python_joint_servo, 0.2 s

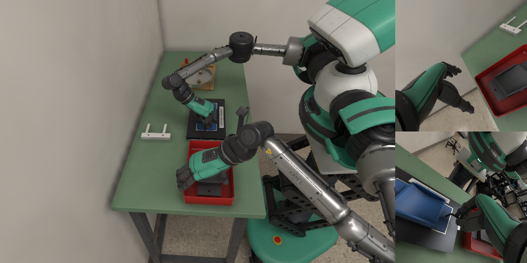R joints 101 14 -96 62 129 -109 -123, 473 -42 74, -6 3 -100, -99 10 7, 0, tips 15 39 124, 23 53 126, 6 54 125, -10 43 56, -22 42 51. L joints 96 83 -70 129 74 -77 46, 464 278 169, 0 1 -100, -100 1 0, 96, tips 15 10 124, 21 -102 125, 4 -104 125, -12 -104 121, -28 -102 104. Torso joints 211. Base. Camera 448 622 695, 6 -70 -71, -100 -7 -2
right.servo_j([1.771, 0.250, -1.679, 1.085, 2.247, -1.897, -2.143])
right.gripper.move(0.000)
right.move_thumb(0.015, 0.039, 0.124)
right.move_index(0.023, 0.053, 0.126)
right.move_middle(0.006, 0.054, 0.125)
right.move_ring(-0.010, 0.043, 0.056)
right.move_little(-0.022, 0.042, 0.051)
left.servo_j([1.684, 1.447, -1.227, 2.251, 1.284, -1.349, 0.808])
left.gripper.move(0.096)
left.move_thumb(0.015, 0.010, 0.124)
left.move_index(0.021, -0.102, 0.125)
left.move_middle(0.004, -0.104, 0.125)
left.move_ring(-0.012, -0.104, 0.121)
left.move_little(-0.028, -0.102, 0.104)
torso.move(0.211)
base.move(0.000, 0.000, 0.000)

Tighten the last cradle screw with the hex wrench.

right.servo_j([1.764, 0.269, -1.670, 1.094, 2.253, -1.875, -2.104])
right.move_thumb(0.016, 0.054, 0.118)
right.move_index(0.021, 0.045, 0.123)
right.move_middle(0.006, 0.046, 0.121)
right.move_little(-0.022, 0.042, 0.052)
left.servo_j([1.684, 1.445, -1.227, 2.251, 1.282, -1.351, 0.810])
left.move_thumb(0.015, 0.011, 0.124)
left.move_index(0.021, -0.103, 0.126)
left.move_middle(0.004, -0.103, 0.126)
left.move_little(-0.028, -0.103, 0.103)
